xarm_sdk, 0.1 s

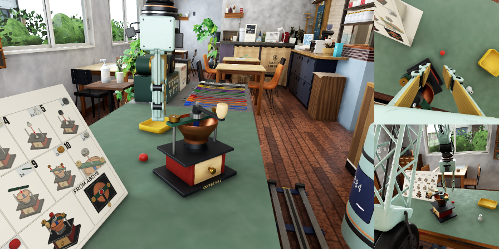R 703 9 177, 2 -1 -100, 19 -98 1, 45. Camera 503 673 380, 17 -93 -34, -98 -19 2
arm.set_servo_cartesian([703.5, 8.7, 176.5, 179.5, -1.0, 10.7])
arm.set_gripper_position(220)

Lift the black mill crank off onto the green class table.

arm.set_servo_cartesian([669.1, 18.2, 213.8, 180.1, -0.2, -2.8])
